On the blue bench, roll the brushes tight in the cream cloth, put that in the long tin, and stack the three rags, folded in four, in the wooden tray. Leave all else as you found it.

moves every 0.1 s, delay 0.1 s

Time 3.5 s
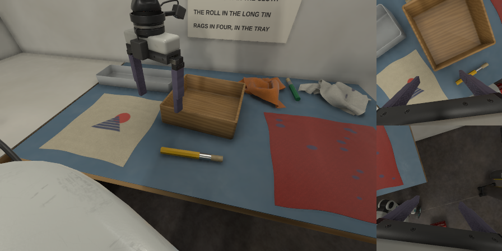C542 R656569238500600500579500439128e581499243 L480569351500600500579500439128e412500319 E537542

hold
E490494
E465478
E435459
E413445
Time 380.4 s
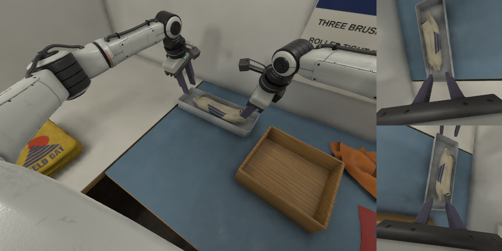C548 R552606362497592538555469578040e587531269 L502606397524595522446532422040e434550329 E525548

L500500500499500500500
L500500500
hold
R500498497500499499500 L500498498
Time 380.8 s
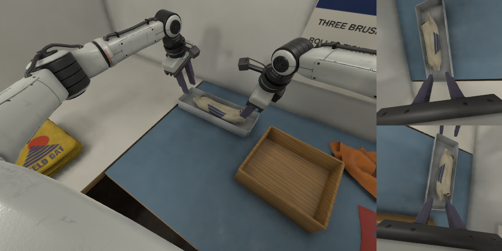C548 R553606362497592538555469578040e587531269 L502606397524595521446531422040e434549329 E525548

R500487482498499498500 L498487486498498501500
R501475466495498498500e516473487 L496475473497497503500
R502471459494497498500 L496471466497496503500
R504475459493497498497 L496475465496496503497
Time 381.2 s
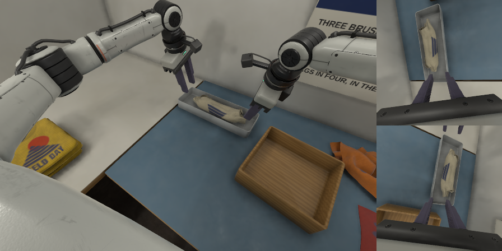C548 R553597349499594533551472581040e593522264 L501597387520596519448527419040e429547329 E525548

R506481460493498498497 L497482465495496503500
R508487461493498498500 L498487464495497504500
R509492462493498499497 L499493462496497504500e493493499
R511496462493498499500e515491484 L500497462496497504500e494496500
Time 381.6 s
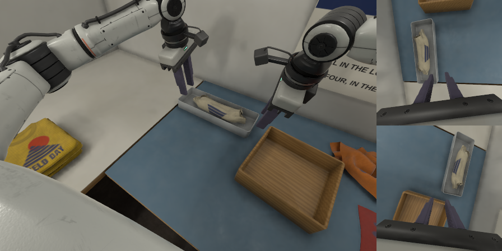C548 R555591334501597525548478585037e599517258 L500591373515598515451521415037e426545328 E525548

R513498463492498499500e515492483 L500498462495497504500
R514499463492498499500e516496482 L501499461495498503500
R516500463493499500500e516497481 L503499460495498503500
R517499464493499500500 L504499460495498504500
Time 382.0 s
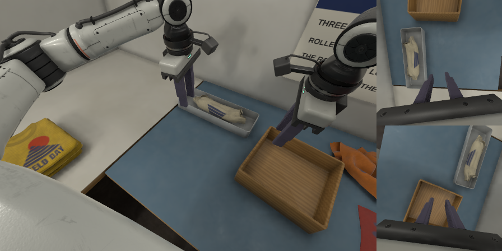C548 R562590315501599514546487588037e608513247 L500590353508599509454512412037e425544328 E525548

R519499464493498500500 L505499460495498504500e507496502
R520500465493498500500 L505500459495498504500e506492502
R522500466493499500500e507500488 L507499457495499504500e508486502
R521499468493499500500e513501478 L507499460495499503500e510485502
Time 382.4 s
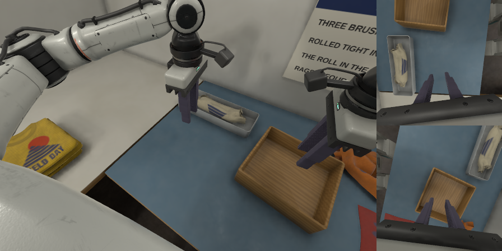C548 R570590302501600505544495590037e614513240 L502590337503600504456505410037e427542328 E525548

R514500480496499501500 L504500476496499502500e506491502
L501500492498500501500
hold
L499501501
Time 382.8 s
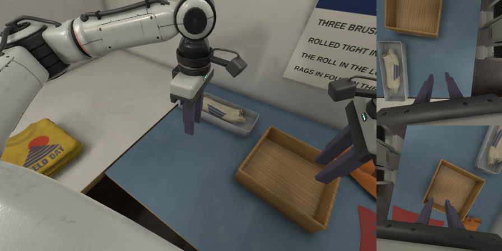C548 R574590295500600501543500590037e617514233 L503590328500600500457500410037e429538329 E525548

hold
hold
R500500500 E494500
E477499
